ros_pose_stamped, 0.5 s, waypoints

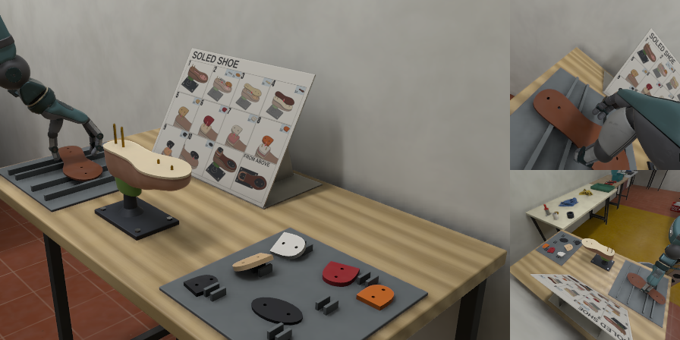R 160 491 827, -1 0 -100, 24 97 0, 69, tips 15 5 124, 21 89 125, 4 89 125. Base. Camera 1411 -68 1306, -69 62 -37, 67 74 0
pose: {position: {x: 0.1598, y: 0.4913, z: 0.8266}, orientation: {x: -0.121, y: -0.993, z: -0.001, w: 0.004}}
gripper: {position: 0.0689}
thumb: {thumb_x: 0.0153, thumb_y: 0.0050, thumb_z: 0.1244}
index: {index_x: 0.0210, index_y: 0.0889, index_z: 0.1253}
middle: {middle_x: 0.0042, middle_y: 0.0889, middle_z: 0.1252}
base: {forward: 0.0000, left: 0.0000, turn_left: 0.000}

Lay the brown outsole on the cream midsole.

pose: {position: {x: 0.1601, y: 0.4915, z: 0.8081}, orientation: {x: -0.121, y: -0.993, z: -0.001, w: 0.004}}
gripper: {position: 0.0682}
index: {index_x: 0.0210, index_y: 0.0887, index_z: 0.1253}
middle: {middle_x: 0.0042, middle_y: 0.0887, middle_z: 0.1252}
base: {forward: -0.0001, left: 0.0000, turn_left: 0.000}
